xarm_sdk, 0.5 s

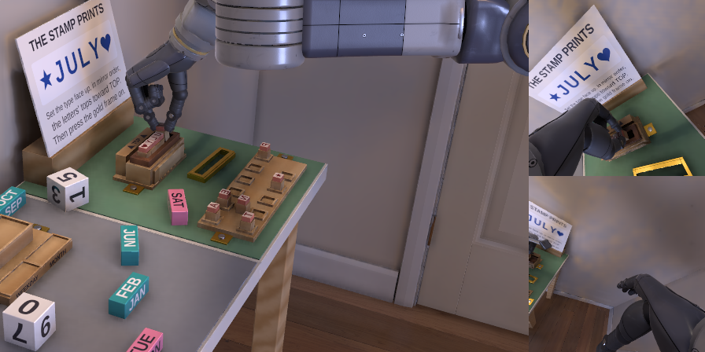R 443 -100 1151, 0 0 -100, 100 0 0, 96, tips 15 -12 123, 21 106 124, 4 106 125, -13 107 122, -28 104 102. L 572 249 870, -11 -3 -99, -93 -36 11, 1, tips 15 -35 124, 16 -57 125, 7 -45 63, -10 -42 56, -22 -41 51. Camera -199 1134 1451, 48 -73 -49, -81 -59 9
right.set_servo_cartesian([442.7, -100.0, 1150.6, 180.0, 0.0, 90.0])
right.set_gripper_position(850)
right.move_thumb(14.9, -12.0, 123.1)
right.move_index(21.1, 105.6, 124.2)
right.move_middle(3.9, 106.3, 125.3)
right.move_ring(-12.5, 106.7, 121.6)
right.move_little(-28.1, 104.4, 102.2)
left.set_servo_cartesian([572.1, 249.1, 870.0, 173.6, 0.8, -68.6])
left.set_gripper_position(10)
left.move_thumb(15.1, -35.1, 124.1)
left.move_index(16.1, -57.5, 125.5)
left.move_middle(6.8, -45.1, 62.9)
left.move_ring(-10.0, -42.0, 56.3)
left.move_little(-21.7, -41.5, 51.3)

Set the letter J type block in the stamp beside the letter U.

right.set_servo_cartesian([442.1, -99.8, 1150.9, 180.0, 0.0, 90.0])
left.set_servo_cartesian([570.1, 250.2, 862.4, 180.1, 0.3, -68.7])
left.set_gripper_position(0)
left.move_thumb(16.2, -46.6, 120.5)
left.move_index(17.7, -47.0, 121.9)
left.move_middle(6.8, -45.2, 63.2)
left.move_ring(-10.5, -41.6, 56.8)
left.move_little(-21.0, -40.6, 52.0)
